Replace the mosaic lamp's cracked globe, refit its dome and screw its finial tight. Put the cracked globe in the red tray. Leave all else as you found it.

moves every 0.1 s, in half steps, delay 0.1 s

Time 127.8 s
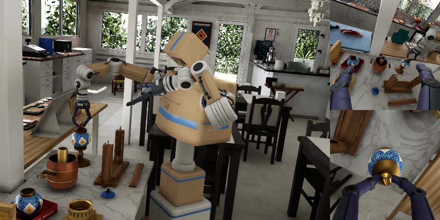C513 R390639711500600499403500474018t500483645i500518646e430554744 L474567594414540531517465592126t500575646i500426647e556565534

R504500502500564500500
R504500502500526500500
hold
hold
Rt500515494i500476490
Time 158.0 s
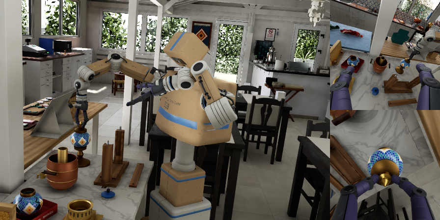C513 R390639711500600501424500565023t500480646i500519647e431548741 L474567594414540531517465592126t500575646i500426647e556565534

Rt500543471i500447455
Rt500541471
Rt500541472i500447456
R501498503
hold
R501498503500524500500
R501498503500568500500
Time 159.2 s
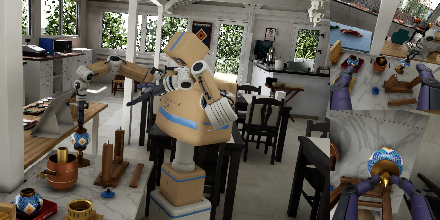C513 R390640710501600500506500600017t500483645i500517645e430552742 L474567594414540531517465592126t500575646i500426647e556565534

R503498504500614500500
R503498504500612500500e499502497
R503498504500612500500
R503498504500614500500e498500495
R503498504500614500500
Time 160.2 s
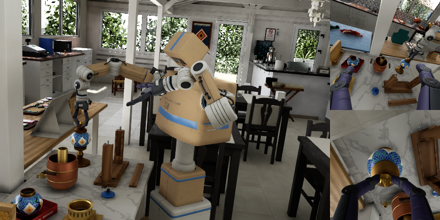C513 R390640710500600499585500447017t500484645i500518645e430555744 L474567594414540531517465592126t500575646i500426647e556565534

R504498502500610500500e497500492
R504498502500610500500e498496490
R504498502500614500500
R504498502500612500500e497504492
R504498502500610500500e498498490
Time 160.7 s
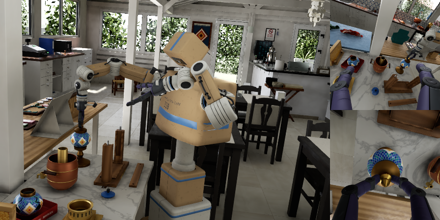C513 R390640711499600500498500400017t500484645i500518645e430555744 L474567594414540531517465592126t500575646i500426647e556565534

R502498501500598500500
R502498501500576500500
R502498501500560500500e497502492
R502498501500554500500e500490491
R502498501500554500500
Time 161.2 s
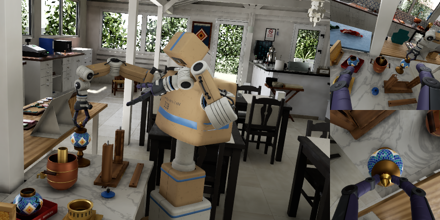C513 R390640711500600500431500427017t500484645i500517645e430555744 L474567594414540531517465592126t500575646i500426647e556565534

R502498501500552500500
R502498501500552500500
R502498501500554500500e499498493
R502498501500544500500
R504498502500524500500
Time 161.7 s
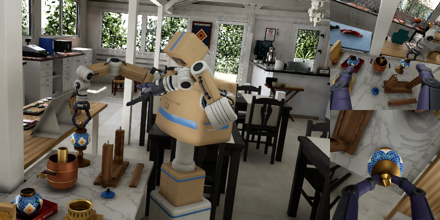C513 R390640711500600500408500462017t500483645i500518645e430555743 L474567594414540531517465592126t500575646i500426647e556565534

hold
R503498504
hold
hold
R504498502500524500500
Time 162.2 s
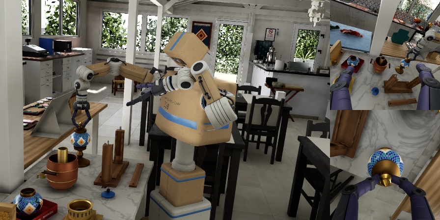C513 R390640711500600500405500470017t500484645i500518645e430555743 L474567594414540531517465592126t500575646i500426647e556565534

R504498502500542500500
R504498502500532500500
R504498500500514500500
R503498499500506500500
hold
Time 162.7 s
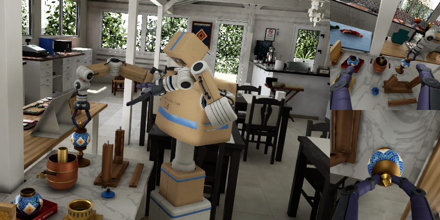C513 R390640711500600501401500489017t500484645i500518645e430555744 L474567595414540531517465592126t500575646i500426647e556565534

Rt500532482i500455470
Rt500512495i500482493
Rt500499500i500501500
Rt500497500i500503500
Rt500496500i500504500
Rt500485500i500514500
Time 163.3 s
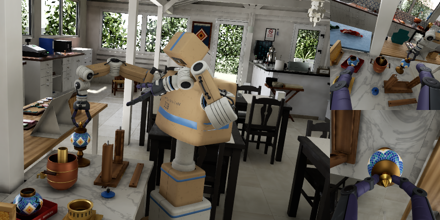C513 R390640711500600500401500490023t500481645i500520646e430555743 L474567594414540531517465592126t500575646i500426647e556565534

Rt500483500
Rt500490500i500510500
Ri500503500
Rt500501501
R504494502
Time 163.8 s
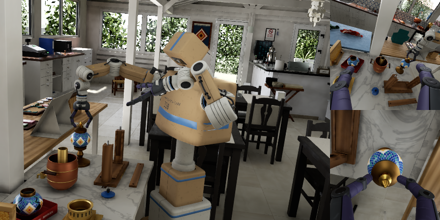C513 R390640711500600500400500490051t500466645i500533646e430556743 L474567594414540531517465592126t500575646i500426647e556565534

R504484502
R503468499e503472488
R505448498500498500500e508458488
R510432498501496503500e511456494
R525432489500486509500e518456513
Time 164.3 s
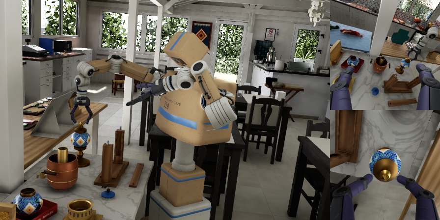C513 R390632711499600500401499489050t500466646i500533646e431550743 L474567594414540531517465592126t500575646i500426647e556565534

R539438483500474515500e524456529
R547456480501468518500
R550472479501468518500
R548482478499468517500
R548484478498468519500
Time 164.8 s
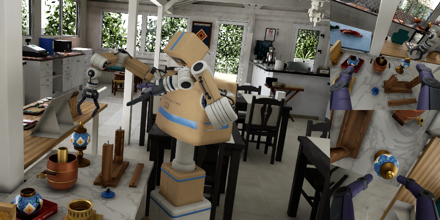C513 R400620706484599498407485466050t500466646i500533646e436542751 L474567594414540531517465592126t500575646i500426647e556565534

R545484479499470517500
R542486482500474515500
R531490486499480511500
R521494492499486506500
R511494496
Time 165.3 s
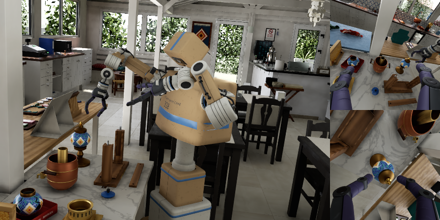C513 R409618701471596492421472446050t500466646i500533646e439541757 L474567594414540531517465592126t500575646i500426647e556565534

R504496500
hold
hold
hold
hold
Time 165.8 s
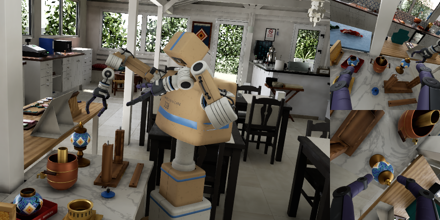C513 R410617701471595492422472444050t500466646i500533646e440541757 L474567594414540531517465592126t500575646i500426647e556565534

hold
hold
hold
hold
hold
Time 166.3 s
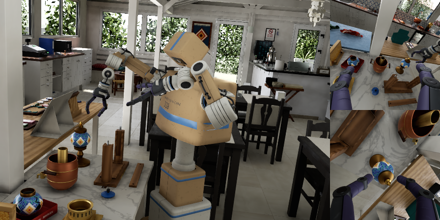C513 R410617701471595492422472444050t500466646i500533646e440541757 L474567594414540531517465592126t500575646i500426647e556565534

done
